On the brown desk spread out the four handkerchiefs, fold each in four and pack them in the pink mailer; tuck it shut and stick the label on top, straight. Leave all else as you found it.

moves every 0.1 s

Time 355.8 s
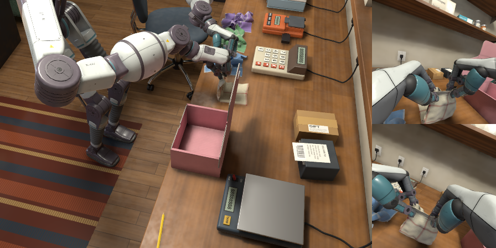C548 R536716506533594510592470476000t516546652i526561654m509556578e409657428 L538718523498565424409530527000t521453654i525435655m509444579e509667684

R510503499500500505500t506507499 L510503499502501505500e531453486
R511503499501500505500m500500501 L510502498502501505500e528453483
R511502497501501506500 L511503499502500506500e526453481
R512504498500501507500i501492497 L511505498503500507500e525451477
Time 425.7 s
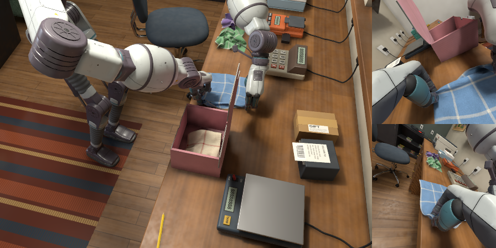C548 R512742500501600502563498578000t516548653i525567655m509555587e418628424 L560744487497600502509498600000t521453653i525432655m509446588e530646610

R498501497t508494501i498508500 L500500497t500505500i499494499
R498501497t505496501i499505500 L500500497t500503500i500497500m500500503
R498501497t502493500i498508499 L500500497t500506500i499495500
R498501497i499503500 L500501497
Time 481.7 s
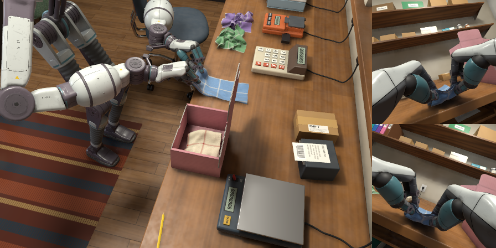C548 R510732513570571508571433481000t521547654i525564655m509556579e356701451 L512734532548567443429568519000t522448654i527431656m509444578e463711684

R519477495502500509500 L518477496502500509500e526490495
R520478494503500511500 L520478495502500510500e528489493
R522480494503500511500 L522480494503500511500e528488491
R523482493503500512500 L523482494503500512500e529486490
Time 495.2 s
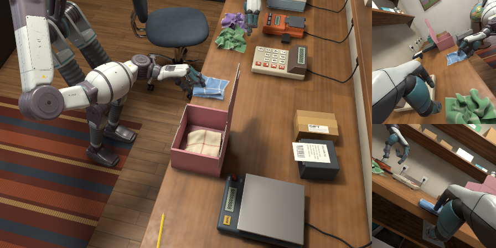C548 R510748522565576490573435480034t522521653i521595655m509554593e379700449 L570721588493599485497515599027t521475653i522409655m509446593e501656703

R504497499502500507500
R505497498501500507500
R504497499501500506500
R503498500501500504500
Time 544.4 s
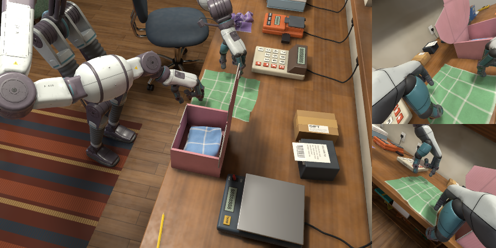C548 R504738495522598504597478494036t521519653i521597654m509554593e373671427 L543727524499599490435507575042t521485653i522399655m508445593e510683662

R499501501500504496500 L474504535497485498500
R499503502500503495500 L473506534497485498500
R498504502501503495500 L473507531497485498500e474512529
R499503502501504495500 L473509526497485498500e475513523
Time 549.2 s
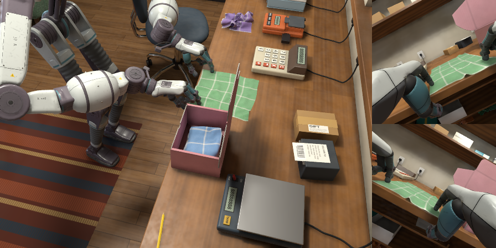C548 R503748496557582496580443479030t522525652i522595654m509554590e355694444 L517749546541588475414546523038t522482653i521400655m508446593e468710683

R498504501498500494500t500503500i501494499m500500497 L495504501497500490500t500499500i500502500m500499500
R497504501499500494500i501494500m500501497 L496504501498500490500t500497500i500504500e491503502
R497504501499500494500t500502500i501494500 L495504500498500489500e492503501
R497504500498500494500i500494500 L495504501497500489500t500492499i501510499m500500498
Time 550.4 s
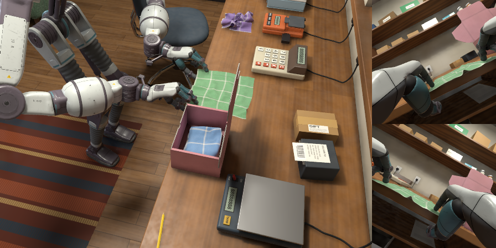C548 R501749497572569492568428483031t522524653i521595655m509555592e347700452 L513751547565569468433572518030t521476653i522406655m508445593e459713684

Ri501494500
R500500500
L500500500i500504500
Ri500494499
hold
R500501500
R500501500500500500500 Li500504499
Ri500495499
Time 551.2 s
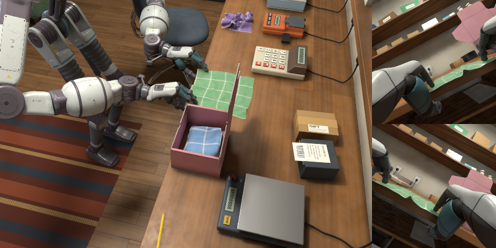C548 R501749497572569492567428483029t522524653i522592655m509555592e347700452 L513751547565569468433572518030t521476653i522407655m508445593e459713684

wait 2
R499500500 L500500500
Ri500497500 L499500500
hold
L500500500i500502500
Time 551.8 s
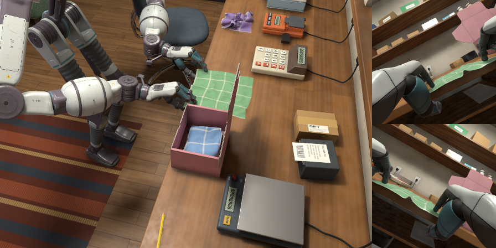C548 R501749497572569492567428483029t522524654i522591654m509555592e347700451 L513750547565569468433572518029t521476653i522408654m508445593e459713684

Ri500498500
hold
Rt500502500i500497500 Lt500499501i500502500
R501499500t500506500i501495500 L500499500t500496500i501505500
R501498500 L501498500
R501498500t500505500i501495500 L501498500t500495500
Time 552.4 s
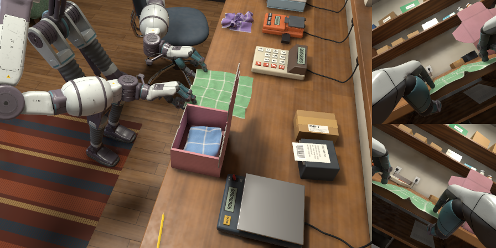C548 R501748497572569492567428483022t522529654i523588655m509555592e347700451 L513750547565569468433572518024t522473653i523412655m508445593e459713684

R501498500t499505500i500495500 L500498500i500504500
R501498500t499505500i500495500 L500498500t500497500i500504500
R501497500t500505500i501495500 L500498500t500496500i500504500
R500497500t500505500i500494500 L500498500i501505500
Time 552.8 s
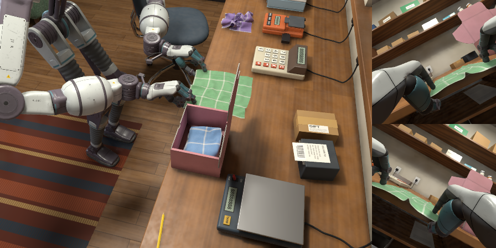C548 R501747497572569492567428483014t521535654i523583655m509555592e347699451 L513749547565569468433572518017t522469653i523416655m508445593e459713684

R500497500t500505500i500495500 L499497500t500496500
R500497500t500505500i501495500 L499496500t499496500i500504500
R500495500t500505500i501494500 L499495500t500496500i500504500
R500493500t500505500i501494500 L499493500t500496500i500504500
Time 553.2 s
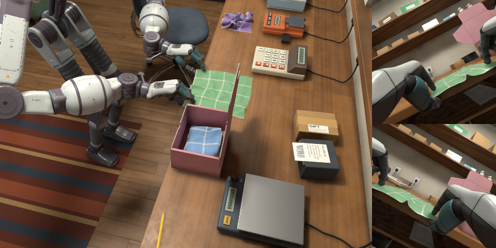C548 R501745497572569492568428483004t521541654i524576655m509555592e347699451 L513747547565569468433572518010t521464653i523421655m508445593e459713685

R500491500t500505500i500494500e501496495 L498492500t500496500i500505500e504498501
R499491500t500505500i501494500e502495494 L498492500t500496500i501505500
R500492500t500505500i501494500 L500491500t500496500i501505500
R501492500t500506500i501494500 L501491500t500496500i501505500
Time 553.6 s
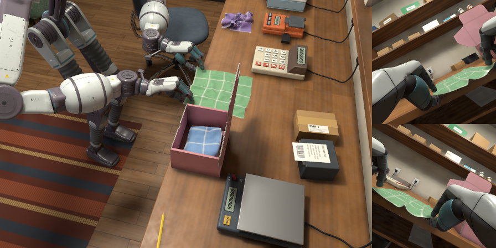C548 R501742497572569492567428483000t522547654i525569655m509555592e347697449 L513743547565569468433572518002t522459653i524427655m508445593e460712685

R502492499t500506499i501494499 L502492500t500496500i500505500
R502493499t500506500i501494499 L502493500t499496500i500505500
R502494500i500497499 L502494499t499496500i500505500
R501497500t500510497i501490497m500500499 L501497499t500496500i501505500
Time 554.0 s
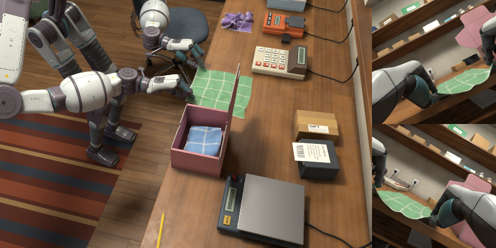C548 R502739497572569492568428483000t521549655i525568656m509555592e348696448 L513741547565569468433572518000t521454653i525433655m508445593e461712685

Rt501516494i502483494m500499496 Lt500496500i501505499
Rt502520492i504479492 Lt500495500i501505499
Rm500500496 Lt500494500
Rm500500496 Lt500493499
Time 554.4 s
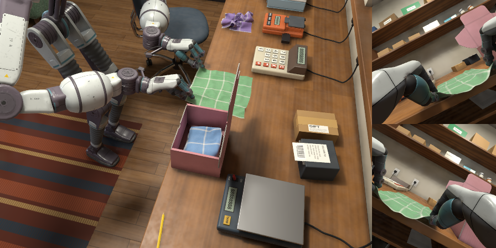C548 R502739497572569492568428483000t522550654i527567656m509554587e348696448 L513740547565569468433572518000t521452654i525433656m508445593e461712685

Rm500500496 L500500500t501491497i501508497m500500499
Rm500500496 Lt501485495i502515495m500501496
Rm500500496 Lt502480493i503521492
R500499500m500500496 L500499500m500500496
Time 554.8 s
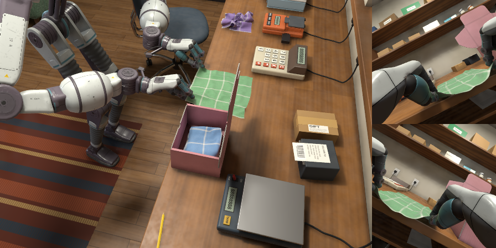C548 R502739497572569492568428483000t522550654i527566656m509554582e348696448 L513740547565569468433572518000t521452654i525434656m508446589e461712685

R500496501 L501496501m500500496
R500492501m500501498 L502492501500501501500m500500496
R500485502501501501500 L504485501501502501500m500500496
R500479503m500501499e505492492 L506478502501502501500m500500496e513489507
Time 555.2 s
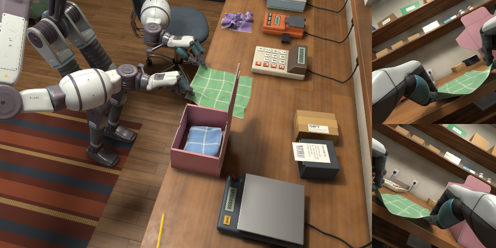C548 R502734497571570492568429481000t522550654i527567656m509555579e348695447 L514736547564570468433571520000t521452654i525434656m508446584e462710686

R500473505500501502500m500501499 L509471503500503502500m500500496
R500470506500501502500 L511469503500504503500m500500496
R501469507501502503500 L513469502501505503500m500499497
R501469508501503503500e512495494 L514469502501506502500e523477512
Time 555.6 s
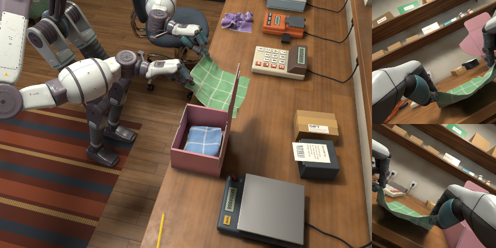C548 R502722500568572491570432479000t522550654i527567656m509556579e351692443 L519723548559572465431569524000t521452654i525434656m508445579e469704690

R501469510500503503500e515497495 L518469503501509503500m500499499e528469516
R500471512500503503500e516501498 L521470502502511503500e529464520
R500472514500503504500e518504501 L523471502502512503500e528461519
R501471514500504504500e521507503 L525471502501512504500
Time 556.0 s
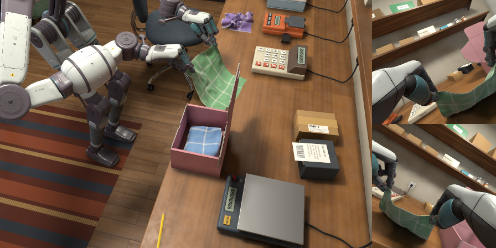C548 R502709505564576488572435476000t522550654i527567656m509556579e358692442 L527711549551575458433565536000t521452654i525434656m508444579e481690697

R501473514501504504500e524509505 L526473501501512504500
R501475515501504504500e526511507 L525475500502512504500
R502476516500504504500e527512510 L524476498502513503500
R503477517500504503500e529513513 L523477497501513503500
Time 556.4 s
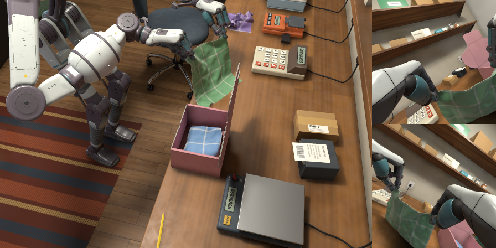C548 R502699511559579486574439471000t522550654i527567656m509556579e368696445 L537700548539579452438561550000t521452654i525434656m508444579e491673703

R503479518500504503500t501519493e531515515 L522479497501513503500
R503481518500504503500e534516517 L521481496502514503500
R504480519500504503500 L521481495502514502500
R505481520500504503500 L521481495502514502500
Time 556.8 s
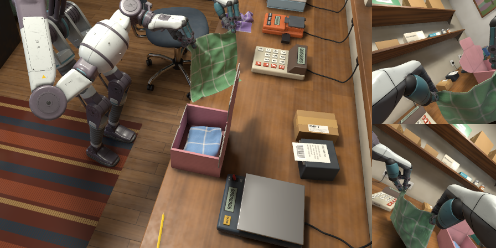C548 R503691519555582483575443467000t522550654i527567656m509556579e382703452 L545692545527581448447557563000t521452654i525434655m508444579e498659704

R505482521500504503500 L519482495502514502500
R505483521500504502500 L519483495501513502500
R505486519500504502500e535509524 L516487495501512502500e516468494
R504489517500503502500 L514490495501511502500e515470493
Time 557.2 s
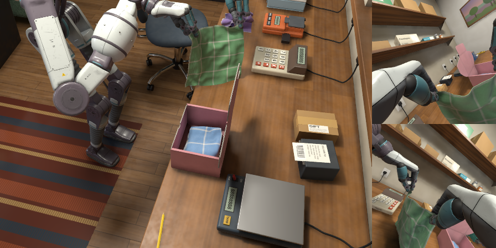C548 R505685527551583480575445463000t522550654i527567656m509556579e397708462 L552686543515583446459555573000t521452654i525434655m508444579e506645703

R504490514500503502500 L512491496501510501500e515469492
R503493511 L508493496501508501500e513471493
R503495508499502501500 L506495498501506501500e510476494
R502496507499502501500 L504496497501505501500
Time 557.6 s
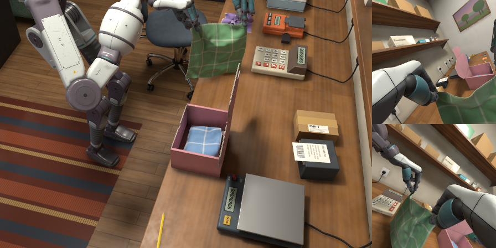C548 R506682532549584478574446461000t522550654i527567656m509556579e407710469 L555683542509584446466553577000t521452654i525434655m508444579e511634700

R502497508 L502497495501506501500
R502496508500501501500 L505496496500505501500
R502496507 L509496499500503500500
R502497506500502500500 L508498500501503500500e504492495
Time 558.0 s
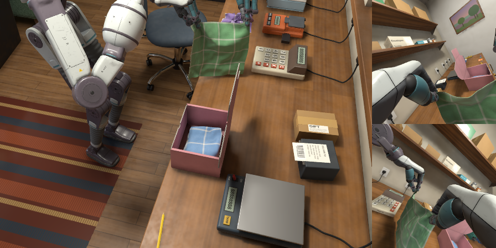C548 R507680534548585477575447459000t522550654i527567656m509556579e411711473 L558682541506584446471553579000t521452654i525434655m508444579e515620696

R503497506 L504497498501505501500e502506497
R503497507500501500500 L502497497500506501500e501511498
R503497506500501500500 L503495496500505500500
R503497506500502500500e507505515 L503497496500504500500
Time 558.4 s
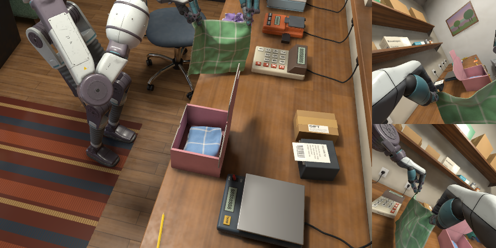C548 R508679537548585476574447458000t522550654i527567656m509556579e415711477 L559681539501584446476552582000t521452654i525434655m508444579e516623695

R504496508499502500500e507508522 L505496496500506500500
R507495514499503501500e512510530 L508496494500510500500
R510494518499503501500 L510494492499512500500
R512495518499503501500 L509495490499511500500
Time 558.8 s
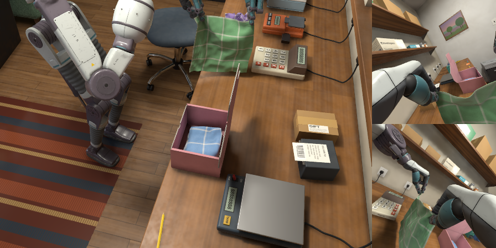C548 R511677543546585473572447456000t522550654i527567656m509556579e421714487 L561678536494584446488553584000t521452654i525434655m508444579e517633691

R510496513499503500500 L507496491499509500500
R506497508 L504497493500507500500
R502498505500501500500 L502499497500504500500
hold
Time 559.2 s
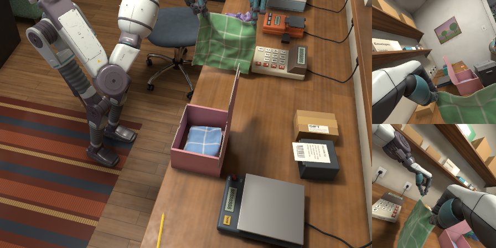C548 R514676546545585472571447454000t522550654i527567656m509556579e426714493 L563678534489584447495553585000t521452654i525434655m508444579e520637685

R500500501
hold
hold
hold
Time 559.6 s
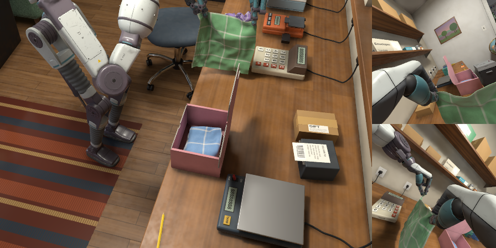C548 R514676546545585472571447454000t522550654i527567656m509556579e426714493 L563678534489584447495553584000t521452654i525434655m508444579e519637685

hold
hold
hold
hold
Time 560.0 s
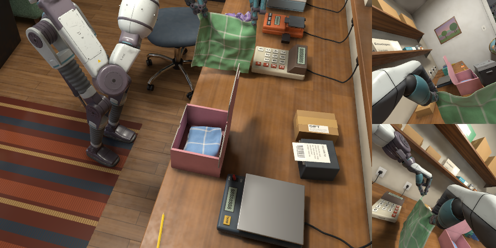C548 R514676546545585472571447454000t522550654i527567656m509556579e426714493 L563678534489584447495553584000t521452654i525434655m508444579e519637685

hold
hold
hold
hold
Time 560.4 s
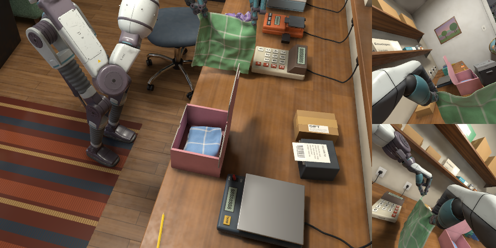C548 R514676546545585472571447454000t522550654i527567656m509556579e426714493 L563678534489584447495553584000t521452654i525434655m508444579e519637685

hold
hold
hold
hold
hold
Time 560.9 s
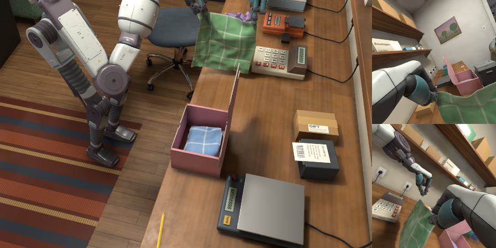C548 R514676546545585472571447454000t522550654i527567656m509556579e426714493 L563678534489584447495553584000t521452654i525434655m508444579e519637685

hold
hold
hold
hold
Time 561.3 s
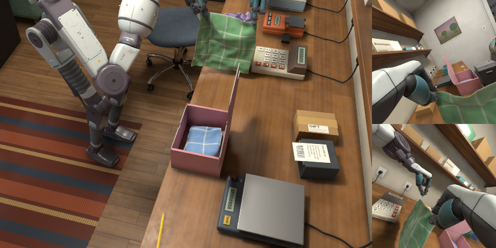C548 R514676546545585472571447454000t522550654i527567656m509556579e426714493 L563678534489584447495553584000t521452654i525434655m508444579e519637685

hold
hold
hold
hold
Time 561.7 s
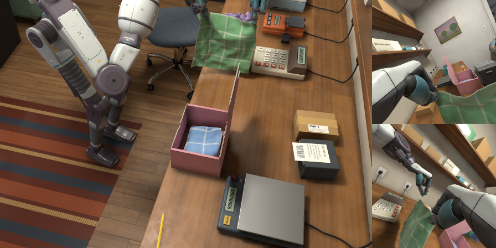C548 R514676546545585472571447454000t522550654i527567656m509556579e426714493 L563678534489584447495553584000t521452654i525434655m508444579e519637685

hold
hold
R501503500 L501502499
R503507499 L503505499
R505514498 L505510498
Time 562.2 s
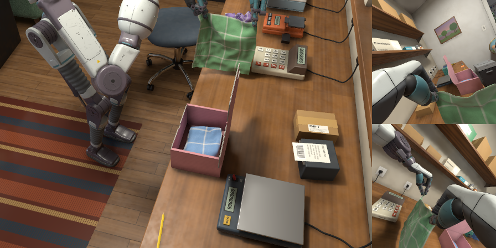C548 R515678546545585472571447454000t522550654i527567656m509556579e425714493 L564679534489584447495553584000t521452654i525434655m508444579e520638685

R506519498e490503494 L506513496501501500500
R504521496 L503517493
R501520492 L500518489
R497519485e470513497 L497519484e504508488
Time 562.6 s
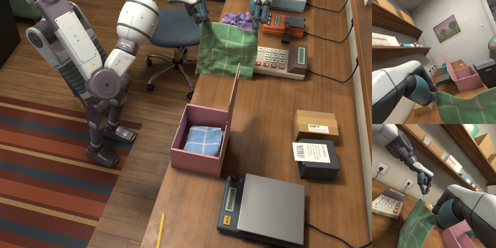C548 R516687543544585471571447454000t522550654i527567656m509556579e420716490 L565686530489584447496553585000t521452654i525434655m508444579e521641681

R494518479e464514496 L495517479e506506484
R493517477 L493517476e506507483
R494516476 L494516477e506508483
R495516476 L494517477e505509483
